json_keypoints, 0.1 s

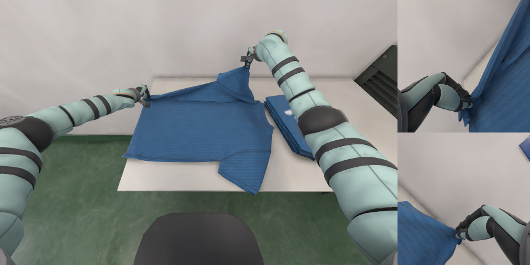R 788 -232 188, 31 -1 -95, 95 -5 31, 0, tips 13 34 106, 18 43 106, 3 40 106. L 739 275 39, 41 -3 -91, -91 7 -41, 0, tips 13 -31 106, 18 -40 105, 4 -42 105. Base. Head 0 45. Camera 163 0 517, 58 0 -82, 0 -100 0
{"right": {"points": [751.0, -230.4, 302.0, 778.4, -231.6, 184.7, 797.4, -232.5, 190.9], "thumb": [12.6, 33.9, 105.6], "index": [18.4, 43.2, 105.8], "middle": [2.7, 40.5, 106.3]}, "left": {"points": [690.1, 278.5, 148.1, 729.8, 275.5, 34.5, 748.0, 274.0, 42.6], "thumb": [12.5, -30.5, 105.6], "index": [18.0, -40.1, 104.9], "middle": [3.7, -42.4, 105.1]}, "base": [0.0, 0.0, 0.000], "head": [-0.002, 0.784]}

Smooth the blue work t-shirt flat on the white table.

{"right": {"points": [751.0, -230.5, 302.2, 778.4, -231.6, 184.9, 797.4, -232.6, 191.1], "thumb": [19.9, 78.9, 74.8], "index": [14.4, 14.2, 87.7], "middle": [5.2, 24.2, 95.6]}, "left": {"points": [689.8, 278.4, 148.2, 730.1, 275.4, 34.8, 748.2, 273.9, 43.0], "thumb": [20.0, -76.6, 73.9], "index": [12.7, -11.1, 84.8], "middle": [4.8, -27.3, 95.5]}, "base": [0.1, 0.0, 0.000], "head": [-0.002, 0.782]}
